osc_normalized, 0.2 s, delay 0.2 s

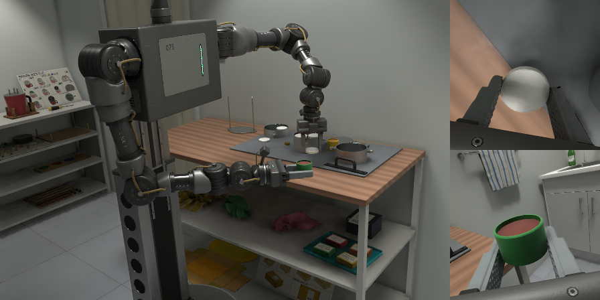R 475 137 932, 80 61 0, 61 -80 0, 45. L 319 495 873, 0 0 -100, 81 59 0, 53. Base. Camera 1043 -1014 1438, -58 75 -32, 80 59 -7

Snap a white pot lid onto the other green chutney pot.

[0.000, 0.000, 0.000, 0.000, 0.000, 0.000, 0.28, -0.024, 0.060, -0.109, 0.000, 0.000, 0.000, 0.26, 0.000, 0.000, 0.000]
